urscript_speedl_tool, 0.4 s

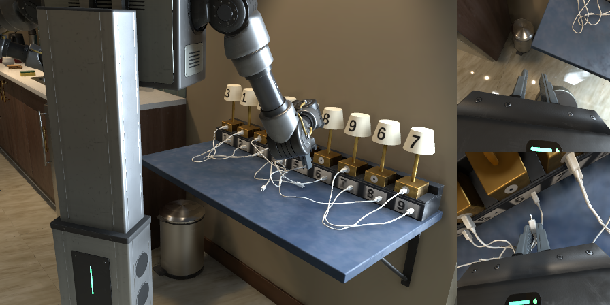R 300 516 1378, 34 93 16, 44 -1 -90, 12. L -460 405 1502, 37 82 44, 77 0 -64, 25. Base. Camera 604, 1 33 94, 100 -3 0

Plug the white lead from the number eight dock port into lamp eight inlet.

speedl(in_tool([0.064, -0.035, 0.027, 0.17, -0.07, -0.46]), a=5) # right
rq_move(239) # right
speedl(in_tool([0.000, 0.000, 0.000, 0.00, 0.00, 0.00]), a=5) # left
rq_move(197) # left
set_base([0.000, 0.000, 0.000])
